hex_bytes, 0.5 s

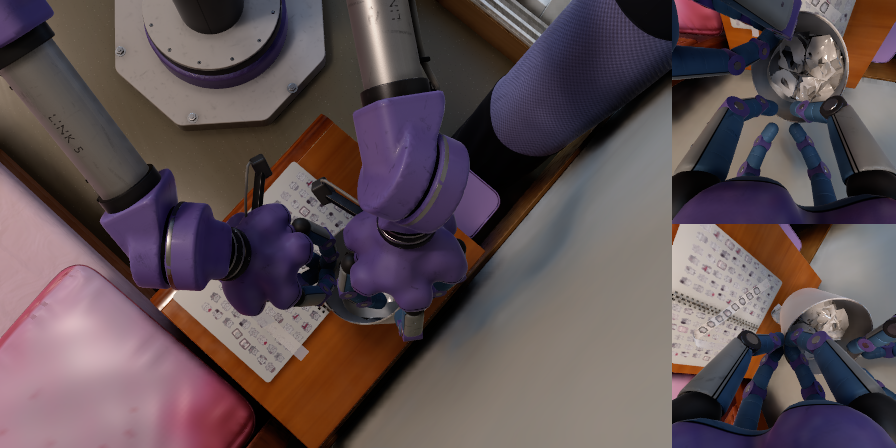R -30 863 79, 51 86 -1, 55 -33 -76, 1, tips 0 -10 179, 11 1 179, 1 11 179, -10 0 178. L 73 800 40, 4 94 -34, -14 35 93, 31, tips 0 25 179, 26 0 179, 1 -25 179, -25 0 179. Camera 1050, -1 99 16, 100 1 0

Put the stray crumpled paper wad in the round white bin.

800800800800800800FFF80080080080080080080080080080080080079A8428E6800800800E548007B38017BF8018007F384280082B7FE801
